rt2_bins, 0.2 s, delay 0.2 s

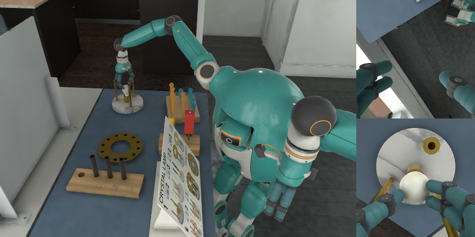R 205 -734 137, -1 0 -100, 100 6 -1, 27, tips 0 -23 145, 12 21 146, -12 20 146. L 399 356 413, 1 0 -100, -96 -28 -1, 60, tips 0 39 145, 12 -38 146, -12 -38 146. Base. Camera 829 515 933, -50 -62 -60, -79 62 2

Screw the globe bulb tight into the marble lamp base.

0 128 128 128 127 128 42 232 128 128 128 128 128 128 128 128 128 128 128 128 128 128 128 133 128 128 128 128 128 128 128 128 128 128 128 128
